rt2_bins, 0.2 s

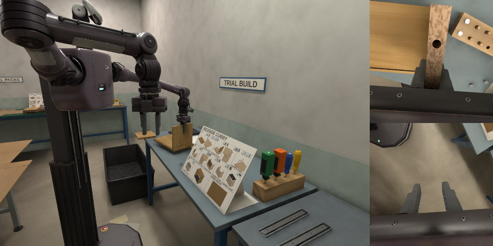R 444 -288 367, 0 0 -100, 100 0 0, 36. L 487 414 161, -1 2 -100, 70 -71 -2, 16. Base. Camera 620 -910 556, -9 97 -24, 100 9 0

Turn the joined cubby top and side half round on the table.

0 128 128 128 128 128 128 172 129 130 128 128 128 132 253 128 128 128
